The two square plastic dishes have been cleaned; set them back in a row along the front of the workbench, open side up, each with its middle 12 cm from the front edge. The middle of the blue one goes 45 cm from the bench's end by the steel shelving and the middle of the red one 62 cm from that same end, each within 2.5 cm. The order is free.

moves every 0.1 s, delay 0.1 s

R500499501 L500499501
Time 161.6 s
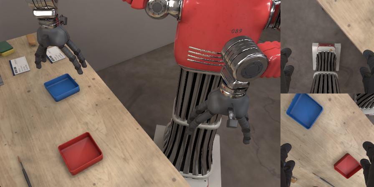C544 R438625415500600500598500479126t518426647i518574647m482574647r482426647e441572497 L557632351500600500402500520126t518574647i518426647m482426647r482574647e636584371

R498501505499502500500
R495505511497505501500
R491510516495508502500e505503526
R488514521494510502500e513487531
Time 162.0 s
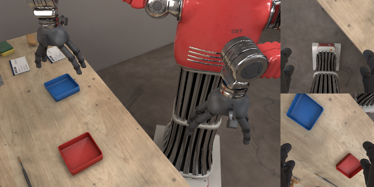C544 R436628418499600496596500473126t518426647i518574647m482574647r482426647e441575503 L557632351500600500402500520126t518574647i518426647m482426647r482574647e636584371

R487515524494511502500e518479533 L501498501
R485519528493512503500
R482525532492514504500
R480529534491516504500
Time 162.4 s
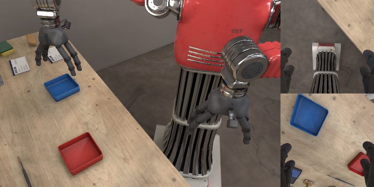C544 R429636429493599487590500457126t518426647i518574647m482574647r482426647e449567517 L557632351500600500402500520126t518574647i518426647m482426647r482574647e636584371

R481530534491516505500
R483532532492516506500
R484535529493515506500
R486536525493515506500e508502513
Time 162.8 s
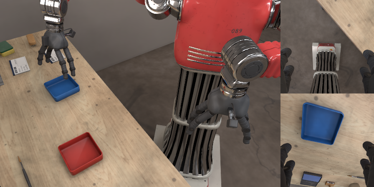C544 R421650441482596477578500438126t518426647i518574647m482574647r482426647e457563527 L557632351500600500402500520126t518574647i518426647m482426647r482574647e636584371

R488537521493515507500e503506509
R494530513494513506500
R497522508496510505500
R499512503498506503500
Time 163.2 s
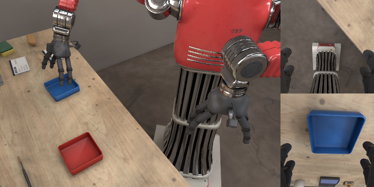C544 R417663447470592474566500424126t518426647i518574647m482574647r482426647e457565529 L557632351500600500402500520126t518574647i518426647m482426647r482574647e636584371

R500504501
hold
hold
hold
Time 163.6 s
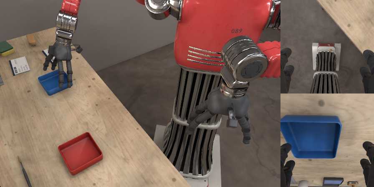C544 R417664447469591474564500423126t518426647i518574647m482574647r482426647e457566529 L557632351500600500402500520126t518574647i518426647m482426647r482574647e636584371

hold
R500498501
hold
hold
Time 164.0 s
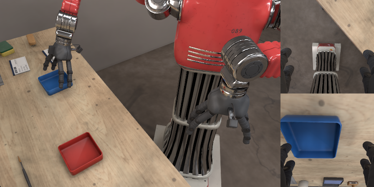C544 R417664447469591474564500423126t518426647i518574647m482574647r482426647e457566529 L557632351500600500402500520126t518574647i518426647m482426647r482574647e636584371

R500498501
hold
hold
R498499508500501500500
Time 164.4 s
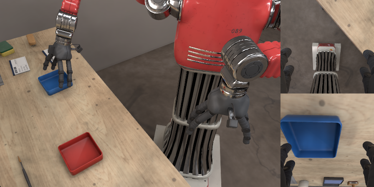C544 R417664448469591474564500423126t518426647i518574647m482574647r482426647e457565529 L557632351500600500402500520126t518574647i518426647m482426647r482574647e636584370

R495501515500502500500
R494507519500503500500
R494514518500503500500
R496519512500502500500
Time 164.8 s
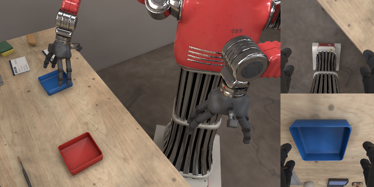C544 R415667454468591475561500421126t518426647i518574647m482574647r482426647e459565531 L557632351500600500402500520126t518574647i518426647m482426647r482574647e636584370

R498520504
R500517501
R500511500
R500505501
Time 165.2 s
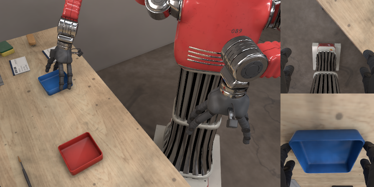C544 R414675455468591475561500421126t518426647i518574647m482574647r482426647e456568529 L557632351500600500402500520126t518574647i518426647m482426647r482574647e636584371

hold
hold
hold
Rt500503500i500497500m500497500r500503500
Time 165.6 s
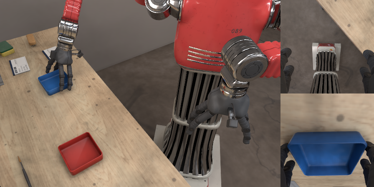C544 R414675455468591475561500421126t518426647i518574647m482574647r482426647e456569529 L557632351500600500402500520126t518574647i518426647m482426647r482574647e636584371

Rt500507500i500493500m500493500r500507500
Rt500510500i500490500m500490500r500510500
Rt500510500i500490500m500490500r500510500
Rt500507502i500488503m500488503r500512503
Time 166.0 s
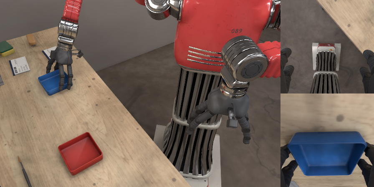C544 R414675455468591475561500421113t518436647i518564647m482564647r482436647e456569529 L557632351500600500402500520126t518574647i518426647m482426647r482574647e636584371

Rt500520503i500468503m500468503r500532503
Rt500535501i500446497m500446497r500554497
Rt500539500i500442494m500442494r500559494
R500496500i500442494
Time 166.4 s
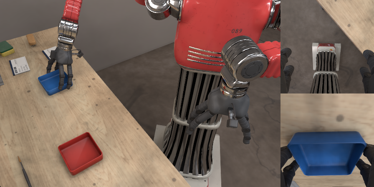C544 R414675455468591475561500421108t518438648i518563648m482562648r482438648e456569529 L557632351500600500402500520126t518574647i518426647m482426647r482574647e636584370

R500490500m500442494
R500482500
R500474501i500441494
R500473501
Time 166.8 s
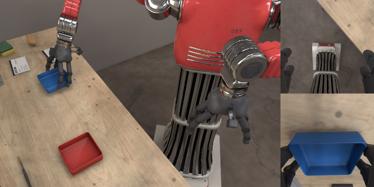C544 R414669455468591475561500421108t518438648i518563648m482562648r482438648e458565531 L557632351500600500402500520126t518574647i518426647m482426647r482574647e636584371

R500477501
R500485500
hold
hold
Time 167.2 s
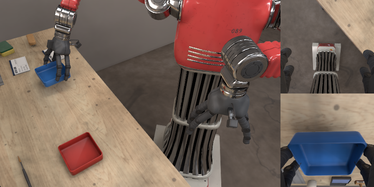C544 R414662455468591475561500421108t518438648i518563648m482562648r482438648e461562532 L557632351500600500402500520126t518574647i518426647m482426647r482574647e636584370

R500499501
hold
R504497497500499500500
R509495490500495500500
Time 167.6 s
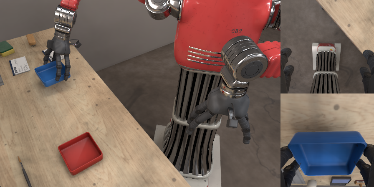C544 R415662455468591475561500421108t518438648i518563648m482562648r482438648e461562532 L557632351500600500402500520126t518574647i518426647m482426647r482574647e636584370

R516492479500490500500
R524491468500486500500
R530492461500484500500
R533494458499483500500
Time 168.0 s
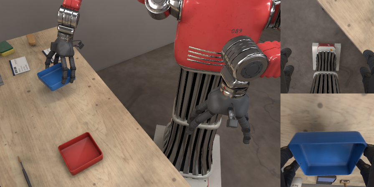C544 R424660443473591470574500433108t518438648i518563648m482562648r482438648e458564529 L557632351500600500402500520126t518574647i518426647m482426647r482574647e636584371

R535496456499483500500
R535498455500483500500
R535499455500483500500
R534499455499483500500
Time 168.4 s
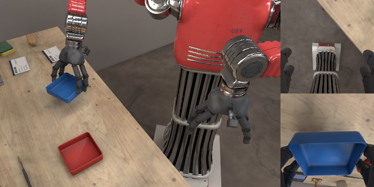C544 R438659425480591465588500453108t518438648i518563648m482562648r482438648e449571520 L557632351500600500402500520126t518574647i518426647m482426647r482574647e636584370

R535498455499483500500
R535499455500483500500
R534499456500483500500
R534499455499483499500
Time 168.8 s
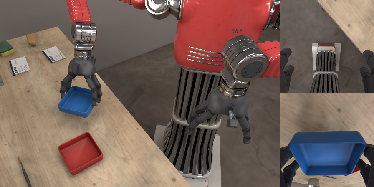C544 R453659406490591461597500476108t518438648i518563648m482562648r482438648e439585506 L557632351500600500402500520126t518574647i518426647m482426647r482574647e636584371

R533498455499483499500
R535498455499483500500
R535499455499483500500
R535499455500483500500
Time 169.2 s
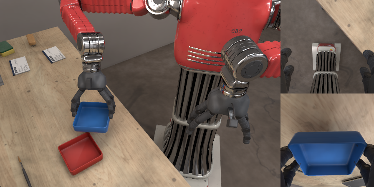C544 R468659387500591459600499500108t518438648i518563648m482562648r482438648e435608487 L557632351500600500402500520126t518574647i518426647m482426647r482574647e636584371

R534498454500483500500
R534498455499484500500
R534499456499484500500e516526445
R534499457499483501500
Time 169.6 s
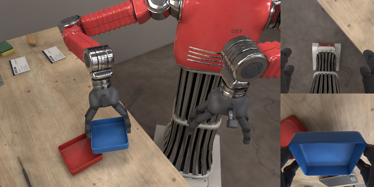C544 R482659368510591461597499524108t518438648i518563648m482562648r482438648e440625463 L557632351500600500402500520126t518574647i518426647m482426647r482574647e636584371

R531503460499483501500
R528510464499483500500
R520518473500485500500
R513524483499487500500
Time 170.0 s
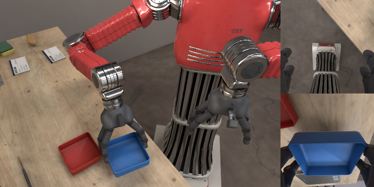C544 R494663354519591464589500546108t518438648i518563648m482562648r482438648e448631446 L557632351500600500402500520126t518574647i518426647m482426647r482574647e636584371

R506526492499490500500
R502522498
R501517501
R501511502
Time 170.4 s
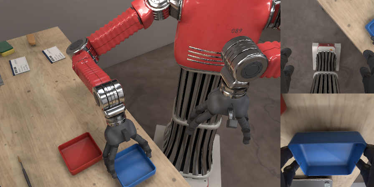C544 R496673351522591466584500554108t518438648i518563648m482562648r482438648e450635445 L557632351500600500402500520126t518574647i518426647m482426647r482574647e636584370

R500506502
hold
hold
hold
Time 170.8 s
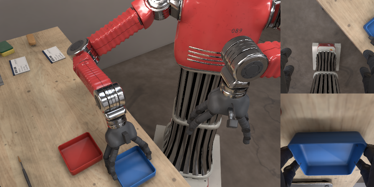C544 R496675351522591465584500554108t518438648i518563648m482562648r482438648e450636446 L557632351500600500402500520126t518574647i518426647m482426647r482574647e636584370

R500499500t500528501i500454499m500455499r500544499
Rt500509501i500484502m500485502r500515502
Rt500499500i500500501m500501500r500499500
R500498501i500501500
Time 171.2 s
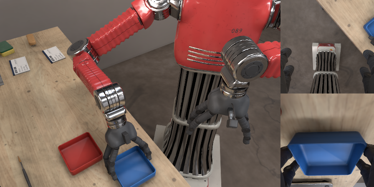C544 R496675351522591466584500554111t518437647i518564647m482564648r482437648e450636446 L557632351500600500402500520126t518574647i518426647m482426647r482574647e636584370

hold
Rt500500501i500500501m500500501r500500501
Rt500498501i500502501m500502501r500498501
Rt500492500i500507500m500507500r500492500
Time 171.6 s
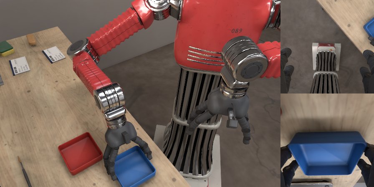C544 R496675351522591465584500554116t518435648i518567648m482566648r482435648e450636446 L557632351500600500402500520126t518574647i518426647m482426647r482574647e636584370

Rt500489498i500508499m500507499r500492499
R500494501t500492498r500494499
R500487501t500497499i500502499r500497499
R500475501t500501500m500502499
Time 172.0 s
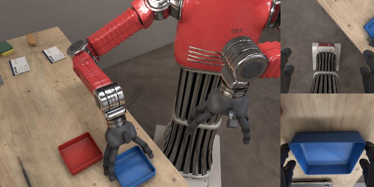C544 R496673351522591465584500554126t518425646i518574647m482572647r482427647e450635446 L557632351500600500402500520126t518574647i518426647m482426647r482574647e636584370

R499464501
R492459503501499501500
R481466506502499501500
R469478510504499502500
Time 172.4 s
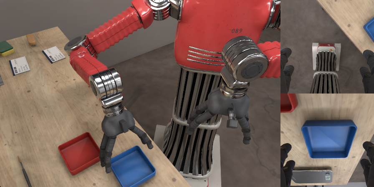C544 R492659352521592467584500554126t518426647i518574647m482574646r482426647e448629444 L557632351500600500402500520126t518574647i518426647m482426647r482574647e636584370

R459489513504499502500
R453496515504498503500
R451501515504498503500
R452505515504498503500
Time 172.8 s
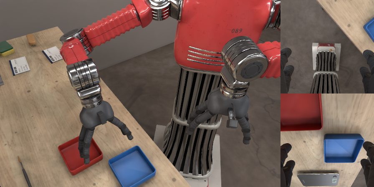C544 R474657358519594472583500556126t518426647i518574647m482574646r482426647e444625450 L557632351500600500402500520126t518574647i518426647m482426647r482574647e636584370

R456509514505499503500
R464510512504499503500
R474508508503499502500
R485505505
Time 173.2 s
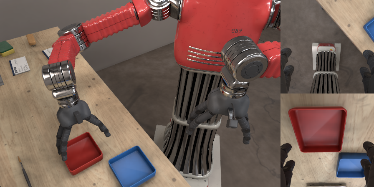C544 R458661362516596478582499558126t518426647i518574647m482574646r482426647e442623455 L557632351500600500402500520126t518574647i518426647m482426647r482574647e636584370

R494502503501500501500
hold
hold
hold
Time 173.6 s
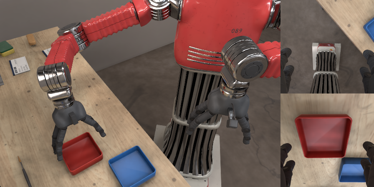C544 R457662363516597479582500558126t518426647i518574647m482574646r482426647e442623455 L557632351500600500402500520126t518574647i518426647m482426647r482574647e636584370

hold
R498507501500501500500
R495517501
R494524501500501501500
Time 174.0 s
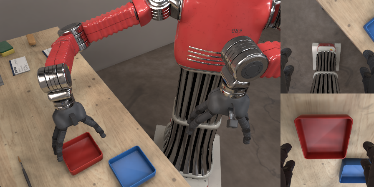C544 R456666363515597479582499557126t518426647i518574647m482574646r482426647e442624456 L557632351500600500402500520126t518574647i518426647m482426647r482574647e636584370

R496524501500501501500
R499521501500501500500
R500514501
R500506501
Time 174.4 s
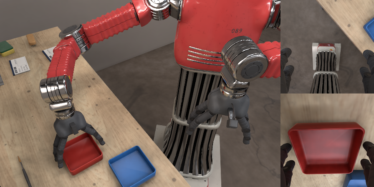C544 R455675363515597479583499556126t518426647i518574647m482574646r482426647e442627457 L557632351500600500402500520126t518574647i518426647m482426647r482574647e636584370

hold
hold
hold
hold
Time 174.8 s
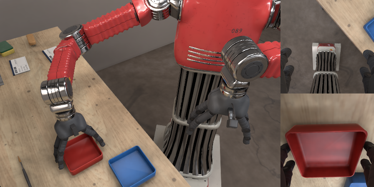C544 R455675363515597479583500556126t518426647i518574647m482574646r482426647e442627457 L557632351500600500402500520126t518574647i518426647m482426647r482574647e636584370

Rt500504500i500496500m500496500r500503500
Rt500507500i500493500m500492500r500507500
Rt500510500i500490500m500490500r500509500
Rt500509500i500490500m500495500r500510500
Rt500502500i500496500m500495500r500503499
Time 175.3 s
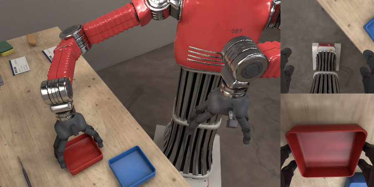C544 R455675363515597479583500556113t518436647i518564647m482565647r482435647e442627457 L557632351500600500402500520126t518574647i518426647m482426647r482574647e636584370

Rt500496500i500499500m500498500r500499500
Rt500510503i500477503m500476503r500520503
Rt500528503i500455500m500455500r500544501
Rt500541500i500440492m500440492r500562493
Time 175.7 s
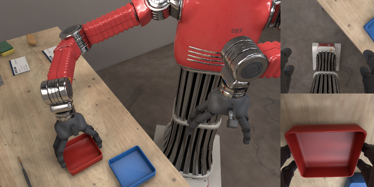C544 R455675363515597479583500556109t518436647i518561647m482561647r482436647e442627457 L557632351500600500402500520126t518574647i518426647m482426647r482574647e636584370

Rt500540500i500442492
R500496501
R500490501i500442492r500560493
R500481501
R501474501t500537501i500443493m500443493r500558494
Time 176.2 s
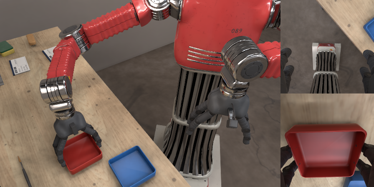C544 R454672363515597479583500556108t518437648i518561647m482561647r482437647e442626457 L557632351500600500402500520126t518574647i518426647m482426647r482574647e636584370

R501473501i500444493m500444493r500557494
R500477501t500536501i500445494m500445494r500556495
R500484501
Rt500535501i500447495m500447495r500555496
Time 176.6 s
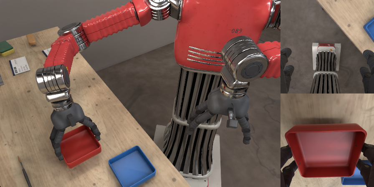C544 R455663363515597479583500556109t518436648i518561647m482561647r482437647e442623456 L557632351500600500402500520126t518574647i518426647m482426647r482574647e636584370

hold
hold
R505496506t500534501r500554496
R512493513
R521490522
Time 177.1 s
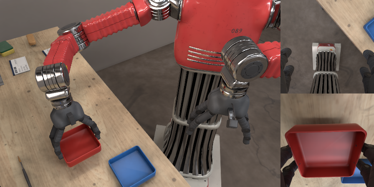C544 R456662364515597479583500556109t518436648i518561647m482561647r482437647e441622457 L557632351500600500402500520126t518574647i518426647m482426647r482574647e636584370

R529490529500501500500
R533493533
R532499533
R527509528
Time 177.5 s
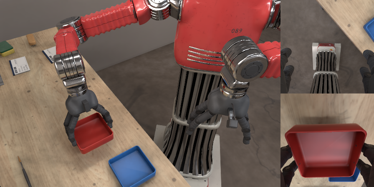C544 R467659376514597478583500555109t518436648i518561647m482561647r482437647e438620467 L557632351500600500402500520126t518574647i518426647m482426647r482574647e636584370

R520519521
R513525514500501499500
R507525508
R503521503
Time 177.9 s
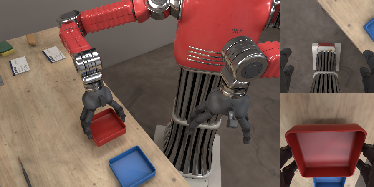C544 R475668383514597478584500555109t518436648i518561647m482561647r482437647e437620473 L557632351500600500402500520126t518574647i518426647m482426647r482574647e636584370

R501516501
R500511501
R500507501
R500503501
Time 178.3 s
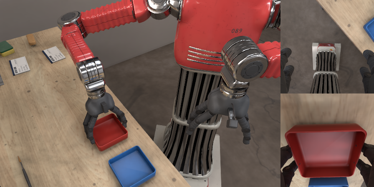C544 R475674384515597478584500555109t518436648i518561647m482561647r482437647e437622474 L557632351500600500402500520126t518574647i518426647m482426647r482574647e636584370

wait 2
Rt500517502i500473501m500473501r500528502
R500498501t500501500i500500501m500500501r500500501
Rt500499500i500501500m500501500r500499500
R500497501
Rt500499500i500499500m500499500r500499500
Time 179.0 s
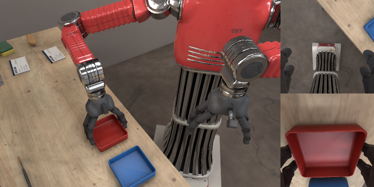C544 R475675384515597478584500555113t518435647i518564647m482564647r482435647e437622474 L557632351500600500402500520126t518574647i518426647m482426647r482574647e636584370

R500495500i500500501m500500501
R500491500t500496500i500504500m500504500r500496500
R501485501t500491500i500510500m500510500r500493500
R501477501
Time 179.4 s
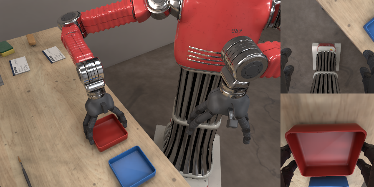C544 R475673384515597478584500555118t518432647i518566647m482566647r482432647e437621473 L557632351500600500402500520126t518574647i518426647m482426647r482574647e636584370

R501469502t500496500
R504461506r500499500
R507457511t500501500
R511459517
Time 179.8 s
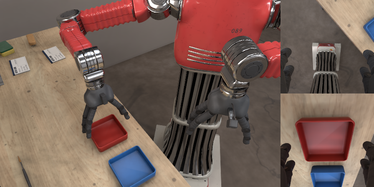C544 R476660385515596478584500555126t518425647i518574647m482574647r482426647e437617473 L557632351500600500402500520126t518574647i518426647m482426647r482574647e636584370

R513467520
R512476518
R508484512
R504491506
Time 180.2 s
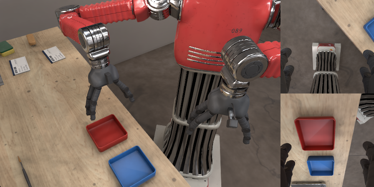C544 R480648392514596478584500555126t518426647i518574647m482574647r482426647e436613476 L557632351500600500402500520126t518574647i518426647m482426647r482574647e636584370

R502496503
hold
hold
hold
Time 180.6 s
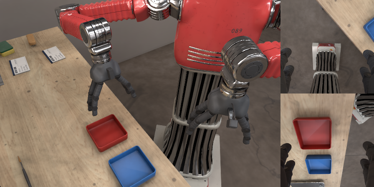C544 R481646393515596478584500555126t518426647i518574647m482574647r482426647e436613476 L557632351500600500402500520126t518574647i518426647m482426647r482574647e636584370

hold
hold
hold
hold
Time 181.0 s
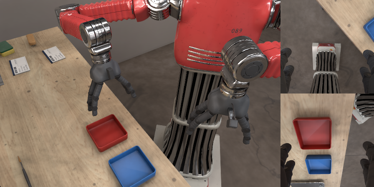C544 R481646393515597478584500555126t518426647i518574647m482574647r482426647e436613476 L557632351500600500402500520126t518574647i518426647m482426647r482574647e636584370

hold
hold
hold
hold
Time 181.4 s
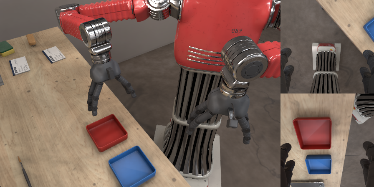C544 R481646393515597478584500555126t518426647i518574647m482574647r482426647e436613476 L557632351500600500402500520126t518574647i518426647m482426647r482574647e636584370

done
